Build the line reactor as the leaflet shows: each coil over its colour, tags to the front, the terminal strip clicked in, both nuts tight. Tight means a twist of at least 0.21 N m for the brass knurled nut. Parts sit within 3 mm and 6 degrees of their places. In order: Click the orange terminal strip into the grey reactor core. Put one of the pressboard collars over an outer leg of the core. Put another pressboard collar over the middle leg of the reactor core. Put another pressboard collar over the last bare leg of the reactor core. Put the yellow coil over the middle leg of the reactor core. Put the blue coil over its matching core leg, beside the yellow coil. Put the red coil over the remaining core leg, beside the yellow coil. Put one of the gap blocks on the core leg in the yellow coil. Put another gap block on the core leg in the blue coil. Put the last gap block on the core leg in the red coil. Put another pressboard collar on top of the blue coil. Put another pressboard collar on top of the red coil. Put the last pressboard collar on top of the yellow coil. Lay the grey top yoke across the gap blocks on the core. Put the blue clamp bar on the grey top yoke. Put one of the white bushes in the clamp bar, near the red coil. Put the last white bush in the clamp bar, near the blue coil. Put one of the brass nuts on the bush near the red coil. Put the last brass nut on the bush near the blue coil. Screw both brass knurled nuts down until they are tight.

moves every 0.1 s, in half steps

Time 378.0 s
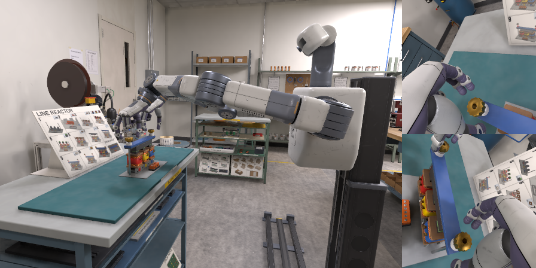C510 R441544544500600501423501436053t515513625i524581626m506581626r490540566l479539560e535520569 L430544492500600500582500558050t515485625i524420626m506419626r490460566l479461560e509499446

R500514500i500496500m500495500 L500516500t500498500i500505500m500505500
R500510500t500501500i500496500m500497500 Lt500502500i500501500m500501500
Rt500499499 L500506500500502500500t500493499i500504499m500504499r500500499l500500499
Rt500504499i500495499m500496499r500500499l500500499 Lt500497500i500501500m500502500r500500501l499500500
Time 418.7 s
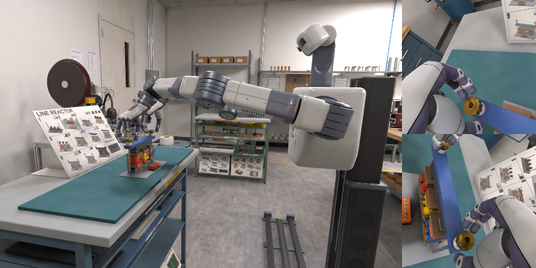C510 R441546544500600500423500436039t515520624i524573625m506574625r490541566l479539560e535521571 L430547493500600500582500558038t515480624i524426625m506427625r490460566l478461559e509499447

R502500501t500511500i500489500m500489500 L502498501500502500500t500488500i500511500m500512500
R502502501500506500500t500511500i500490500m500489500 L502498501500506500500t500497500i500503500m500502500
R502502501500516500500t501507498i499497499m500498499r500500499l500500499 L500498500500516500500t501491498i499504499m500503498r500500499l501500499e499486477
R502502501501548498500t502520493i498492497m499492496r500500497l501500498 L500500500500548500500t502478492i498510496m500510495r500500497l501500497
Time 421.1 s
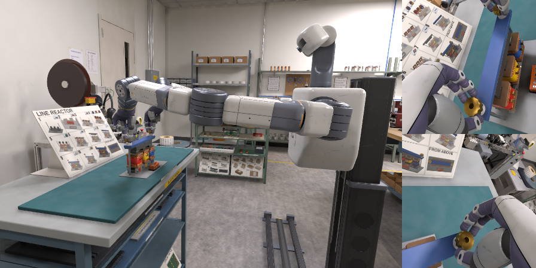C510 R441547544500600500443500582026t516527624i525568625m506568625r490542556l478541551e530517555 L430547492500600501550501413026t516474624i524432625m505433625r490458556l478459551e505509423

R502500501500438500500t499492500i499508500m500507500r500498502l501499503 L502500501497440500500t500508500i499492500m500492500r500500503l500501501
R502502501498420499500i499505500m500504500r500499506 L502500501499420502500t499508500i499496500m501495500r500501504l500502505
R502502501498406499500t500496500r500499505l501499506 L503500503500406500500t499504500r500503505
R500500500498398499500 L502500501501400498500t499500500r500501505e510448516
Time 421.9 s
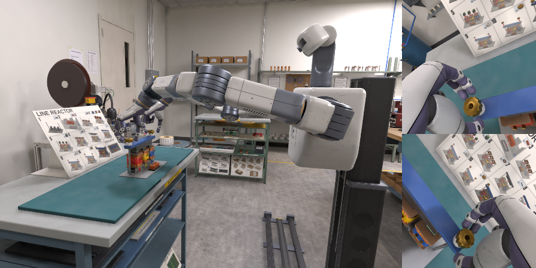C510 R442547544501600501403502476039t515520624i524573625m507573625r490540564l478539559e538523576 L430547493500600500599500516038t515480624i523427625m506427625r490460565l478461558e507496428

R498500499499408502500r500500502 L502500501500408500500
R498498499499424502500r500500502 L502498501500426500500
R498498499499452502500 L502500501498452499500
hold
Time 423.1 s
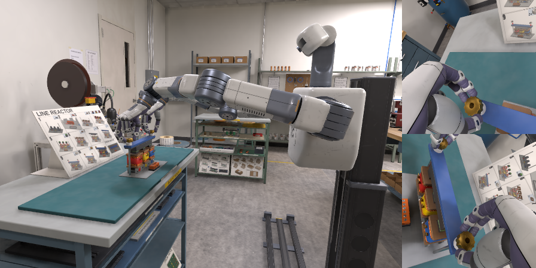C510 R441547544501600500419501441024t515528624i524566625m507567625r490540565l479539559e536522571 L430547492500600500586500551024t516472624i524433625m506433625r490459565l478461559e509497445

R502502501500578500500t504531486i497486494m499486493 L500502500500578500500t503467486i498515495m499514494l501500497
R500500500500602500500t504530487m499485493r500500497l501500497e513518522 L500500497500600500500t503468486i498516495m499516493r500500497e488488386
R498500499502610501500t503531486i498480493m499481492r500500497 L500500497501608498500t503467486i498519494m500518493r500500497l501499498
R497500500502612501500t503532486i498479493m499480492r500500497l500500498 L498500499501610498500r500500497l500500498
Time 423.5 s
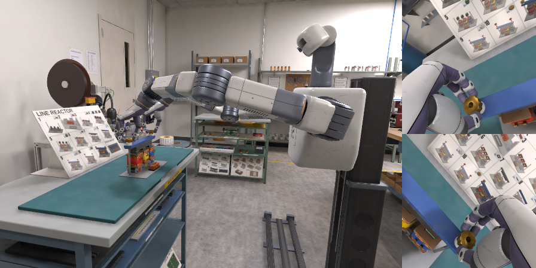C510 R441547543500600500400500502020t516531623i524565625m506567625r490540561l479539555e538525575 L430547492501600499599499490020t516469623i525434625m505434624r490459561l479460555e507496427

R499500502500610500500r500500497l500500498 L498500499503608500500t503467485i497519494r500500497l500500498e491538431
R499500502500604500500t503533485i496482494r500501497l500500498 L497500500503602500500r500500497l500500498
R500500503500600500500t503530487i496484495m500483493r500501497l500501498e467464434 L499500502502598501500
R500500503500592500500t502525491i497487496m500486495l500501498 L499500502500592500500t503468485i497518494r500499498l500499498
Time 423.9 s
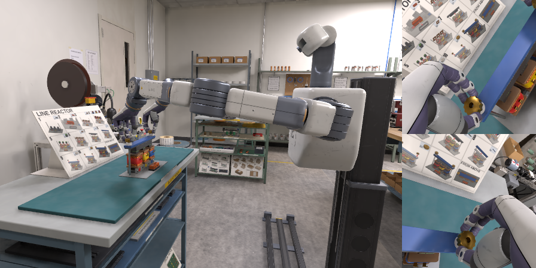C510 R441547543500600499423500564021t516530624i523565625m506566625r490541558l479540553e533521566 L430547492500600500572500430020t516470624i525435625m506435624r490459558l479460553e506504418

R500498503500580500500t501522492m500487495r500501498 L499500502500580500500t502468486i497517494m500515494e495536533
R502500501501560498500t501526490i498485495m499485494l500501499 L499500502500560500500
R503500503501532498500t501522492i499488496m499488495r499501499l500501499 L502500501502534501500t502470487i497516495r499499499l500499499
Rt501523491i498487496m499487495r499501499l500501499 Lm500514494
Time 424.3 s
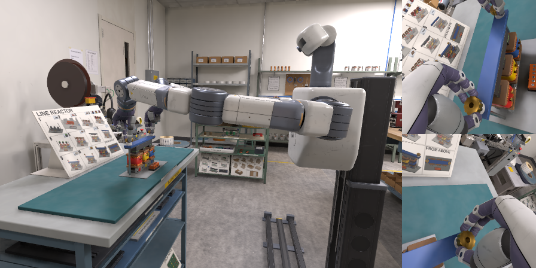C510 R441547543500600500450500586021t516530624i524565625m506566625r490542556l478541551e529516554 L430547492500600501544500410020t515470624i525435625m506434625r490458557l478459551e505509423

R503500503500502500500t501526490i498485495m500485494r499502499 Lt502471488i497515495
Rt502530487i497484494m500484493 Lt502472488r500499499
Rr500501500 Lt502472489m499514495
R502500501500500500500 Lt502473489i497514495m499513495
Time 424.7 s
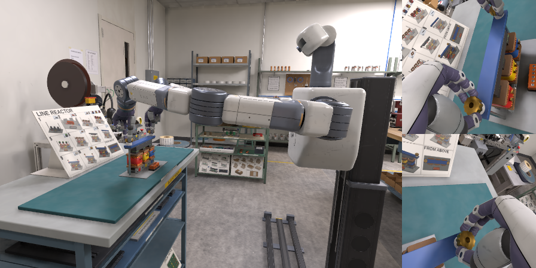C510 R441547543500600500451500587021t516530624i524565625m507566625r490543556l478542551e529516553 L430547492500600501543500410020t515470624i525435625m506434625r490457556l478458551e505509423

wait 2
Lt503473489m500514494
hold
R502500501500496500500t500516495i499492498m499491497 Lt501486496i498507498m500507498
R503500503498492499500t500501500i500500501m500499500 L500500503500496500500t499500500i500500501m500500501
R503500503498482499500t500498500i500502500m500502500 L500500503500486500500t500502500i500498500m500498500
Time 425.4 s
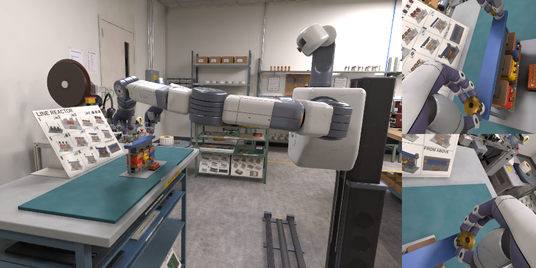C510 R441547543500600500450500587023t516529624i524566626m507567625r490543556l478542551e529516554 L430547492500600501544500410022t514471624i524434625m505434625r490457556l478458551e505509423

R502500501498466499500t500496500i500504500m500504500 L500500500500468500500t500503500i500496500m500496500
R502500501500444500500t499493500i499507499m500507500r500499502l500499501 L500500500498446499500t501508500i500492500m500492500r500501502l500501501
R502500501500424500500t498492500i499507500m500505500r500497503l501497503 L502500501500426500500t501508500m500494500r500503503l500501503
R502502501498410499500t499495500i500503500r500499505l501498505 L503500503500412500500t501505500i500497500m501498500r500502506l500501503e508452485
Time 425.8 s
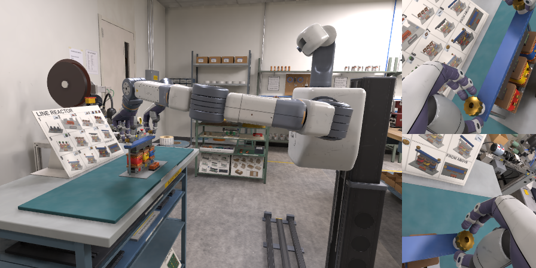C510 R441547544500600500425500567037t516522624i524573625m507573625r490542558l478540552e532519564 L430547492501600500570499428037t515479624i524427626m505427625r490459558l478459552e505506418

R502500501497400500500t499499500r500499503 L502500501500402500500t500501500m501500500r500501504l501501506
R501500498497396500500r500500502l500500502e534518564 L502498501500396500500i499501500
R500498500497394500500r500500502l500500502 L500500503500396500500r500500502l501501504
R500500500497394500500r500500502 L500498503500396500500r500500502
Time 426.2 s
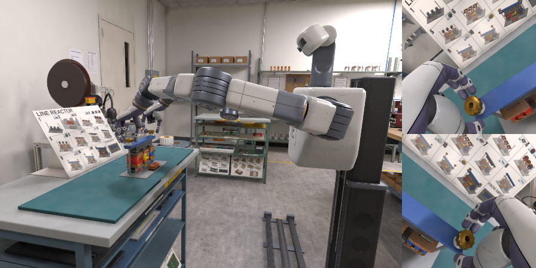C510 R442547544501600500400501507038t515520624i524573625m507574625r490541561l478539556e538523575 L430547492500600500599500485038t515480624i524427625m506427625r490460562l479461558e507497423

R499500502499394502500r500500502l501500502 L499500502500394500500r500500502
R497500500499402502500r500500502 L500500503500402500500r500500502e513498610
R498498499499420502500r500500502l500500502 L500502503498420499500r500500502
R500498497497444500500r500500502 L502500501498444499500
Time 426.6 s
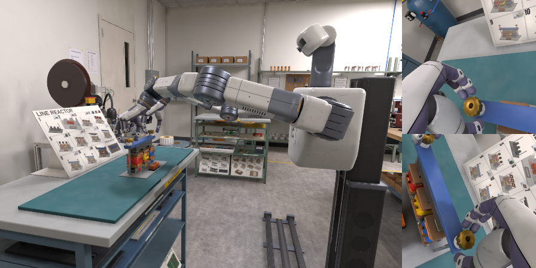C510 R441547544501600500415501447038t515520624i524573625m507574625r490541564l479539558e536523573 L430547492500600501589500546038t515480624i523427626m506427625r490460565l479461559e508496441

R501498498499470502500l500500501 L503500500498470499500
Rr500499501
hold
hold
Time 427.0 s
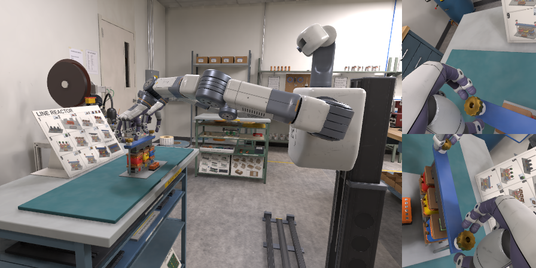C510 R442547544500600500423500436038t515520624i524573625m507574625r490540566l478539559e535522571 L430547492500600500582500558038t515480624i523427626m506427625r490460566l479461559e509498447

Rt500503500i500497500m499496500 Lt500497500i500504500m500504500
R499500502500502500500t500511500i500488500m499488500 L502502501500502500500t500489500i500512500m500512500
R497500500500506500500m500489500 L502500501500506500500t500489500
R498500499500516500500t500502499i499499499m500499499 L500500500500516500500t500494501i500502500m500501500
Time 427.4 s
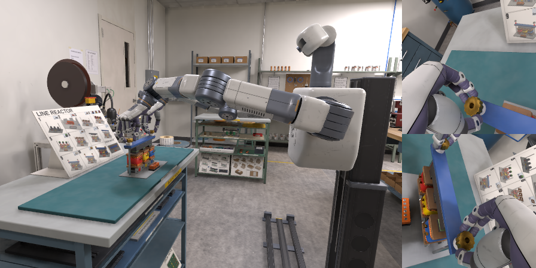C510 R441547544500600500422500438024t515527625i525565626m506566626r490540566l478539559e535522571 L430547492500600500583500556024t515473625i524434626m507434626r490460566l479461559e509498446

R502502501501546498500t501512496i498497498m500496497r500501498l501500498 L502500501500546500500t501493498i499505498m499503498r500500499
R502502501501578498500t504527490i498491496m499489494r500500497e514522526 L502502501500578500500t502479492i498512496m499510495r500500497l500500498
R500500500500602500500t505533486i498485495m499484493r500500497l501500497 L501500498501602498500t503470487i498518494m499516493
R498498499502612501500t504530487i498484494r500500497 L501500498501610498500t503469486i498519493m500516492r500500497l501500497e490506393
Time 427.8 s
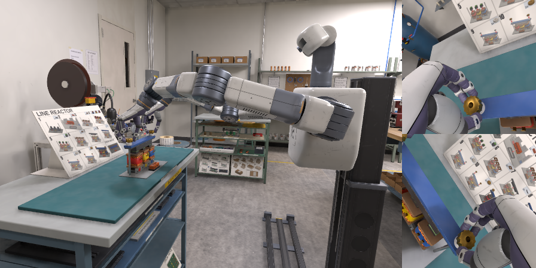C510 R441547544501600500401501484021t515531623i524566625m506566624r490540563l479539557e538525575 L430547492501600499600499507021t516470624i524434626m505434625r490460563l479461557e507496431

R498498499502610501500t504532486i497481494m500482493r500500497l501500497 L500500500501610498500t503469486i497520492m500517492r500500497
R497498500500608500500r500500497 L500500503502606501500m500516493r500500497l501499498
R499498502499604502500t504533485i497482494r500500497l500500498 L500498503503602500500i497519493r500500497l500500498
R500498500500600500500r500501497l500500498e469472430 L502498501503598500500m499515493l500500498
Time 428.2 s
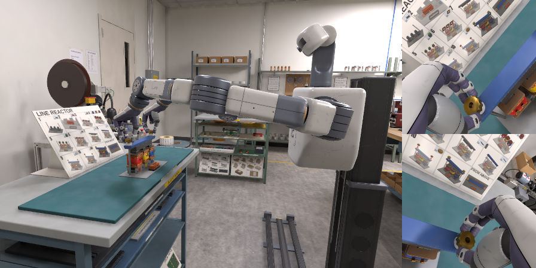C510 R441547543500600499414500552020t515530623i524564625m506566625r490540559l479539554e535523569 L430547492500600500581500442021t515470623i524434625m506435624r490460560l479461554e506502418

R500498500500592500500t504533485i497484494m499484493l500501498 L500498503501592498500t503470487m499515494r500499497l500500498
R500498500501578498500 L500500503500580500500
R502498501501560498500t505532486r500501498l500501499 L502500501500562500500i497518494m500514494l500499498
R502498501501534498500 L503500503500534500500t503471488i497517494m500513494r499499499
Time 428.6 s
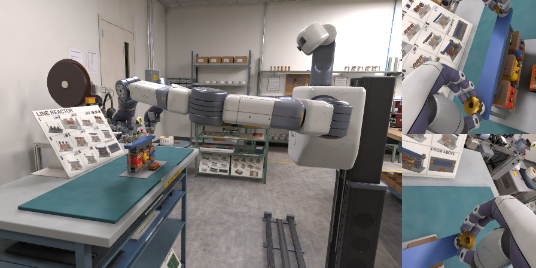C510 R441547543500600499448501585020t514530623i523565625m505566625r490541557l479540552e530518555 L430547492500600500545500411021t515471623i524434625m506435624r490459557l479460552e505509422

Lt502475490i498515495m500511495l500499499
Ri498484495r499502499l500501499 L503498503500502500500t502480493i498513496m500509497r500499499l500499499
Lt502476491i498514495m500510496r500498499
Lt503472489i498516495m500512495
Rt504530487 Lt503470487i498517494m500513494
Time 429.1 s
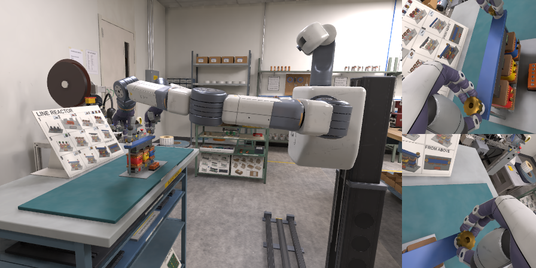C510 R441547543500600500450500587020t515530623i524564625m505566625r490543556l478541551e529517553 L430547492500600500543500410021t515471623i524435625m506435625r490457556l478459551e504509424

Ri497485495m500485494
Rt504530488
R500498503t504529488 Lt504471488
Rm500486494
hold
R503498503
hold
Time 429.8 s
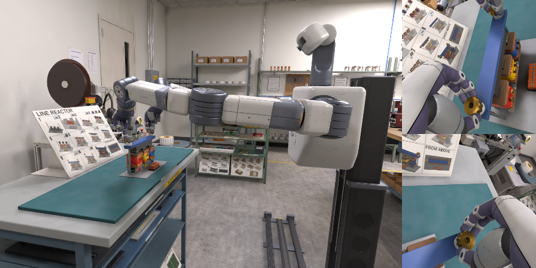C510 R441547543500600500450501586020t515530623i524565625m505565625r490543556l478541551e529517553 L430547492500600500543500410021t515471623i524435625m506435624r490457556l478459551e504509424

Rt503526490i498487495m500487495 Lt503474490i497515495m499511495
Rt501512496i499494498m500494498 L502498501500498500500t501487496i499507498m500505498
R502498501500496500500t500499500i500501500m500501500 L502498501500494500500t500501500i500499500m500499500
R502498501500482500500t500498500i500502500m500503500 L502498501499482502500t500502500i501497500m500497500
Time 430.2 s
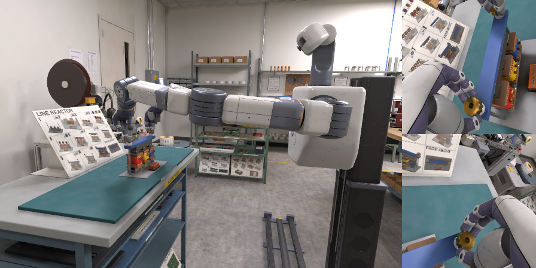C510 R441547543500600500448500586024t515528624i524566625m505567625r490543556l478541551e529517553 L430547492500600500545500411025t514473624i524433625m506434625r490457556l478459551e504509424

R503498503500464500500t500496500i500504500m500504500 L503498500499464502500t500504500i500495500m500496500
R503498503500442500500t500492500i500507500m500507500r500499502l500499502e521514567 L503498500500442500500t501507500i500493500m500493500r500501502l500501502e503468466
R502500501500422500500t500492500m501505500r500498506l501498505 L500500500500422500500i500496500r500502506l501502505
R502502501498410499500t500496501r500499504l500499504 L502500501500410500500t501503501r500501505l500501504
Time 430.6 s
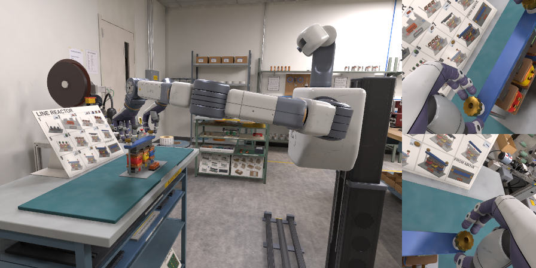C510 R441547544500600501419500558038t515520624i524573625m505573625r490541560l478540554e532520564 L430547492500600500576500435038t515480624i524427625m506427625r490459560l478460554e505504418

R502500501497404500500r500497504 L502500501500404500500m500499501r500501503
R502500501497400500500r500498504l500500502 L502500501500400500500r500500502l500500502
R500500500497396500500 L500500503500396500500i499499500r500500502e507464565
R499500502497396500500 L500498503500396500500r500500502
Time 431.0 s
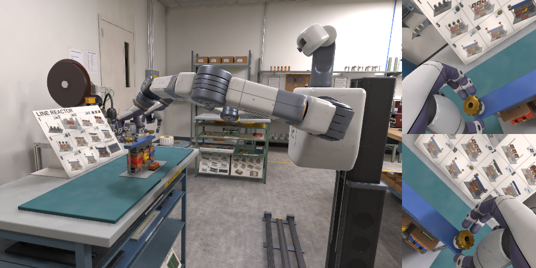C510 R442546544501600500400501496039t515520625i524573625m506574625r490539564l478540557e537524575 L430547492500600500600500495038t515480624i524427625m506426626r490459563l478460557e507496423

R499500502499396502500r500501502l501500502 L499500502500396500500r500500502l501500502
R499502502499404502500 L499500502500404500500r500500502e512502607
R498502499499424502500 L500502503500422500500r500500502
R500500500497448500500l500500501 L502500501498446499500l500500501
